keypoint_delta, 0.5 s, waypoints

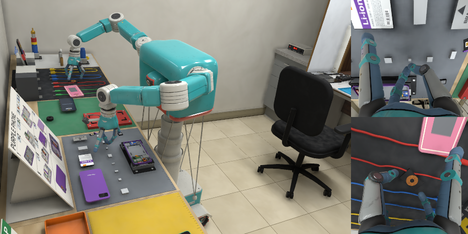R -549 703 1766, -1 100 -8, -100 0 10, 62, tips 0 -38 123, 92 0 112, 0 38 123, -92 0 112. L -207 697 1066, -1 100 -1, -92 0 38, 0, tips 0 5 123, 87 0 116, 0 -5 124, -86 0 116. Base. Camera 740, 5 46 89, 99 -11 0

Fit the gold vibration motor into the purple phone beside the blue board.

R500500500t500500500i504500496m500500500r496500496 L559472514506500509494500493t500491495i494500503m500513492r511500505
